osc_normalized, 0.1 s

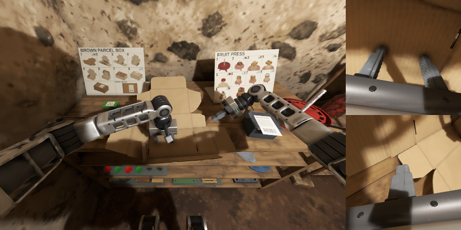R 521 -212 855, -5 72 -69, -5 69 72, 0. L 418 39 815, 0 0 -100, -7 100 0, 60. Base. Head 0 45. Camera 120 0 1281, 71 0 -71, 0 -100 0

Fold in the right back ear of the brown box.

[0.086, 0.025, -0.046, 0.000, 0.000, 0.000, 1.00, 0.000, 0.000, 0.000, 0.000, 0.000, 0.000, -0.09, 0.000, 0.000, 0.000, 0.000, 0.000]
